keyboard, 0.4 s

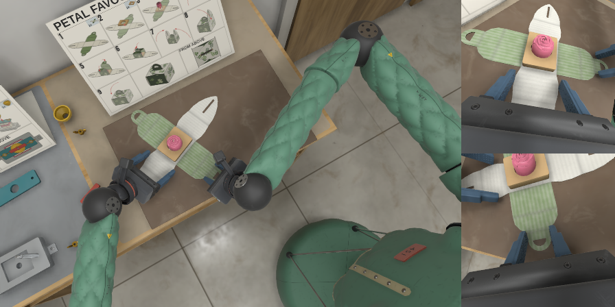R -42 960 178, -46 82 35, 61 0 79, 40. L -197 960 202, 47 63 61, 79 0 -61, 80. Camera 1781, 0 97 24, 100 0 0

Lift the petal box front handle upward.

R> a9 r26 w3 k8 e1 l10 x10 L> x10
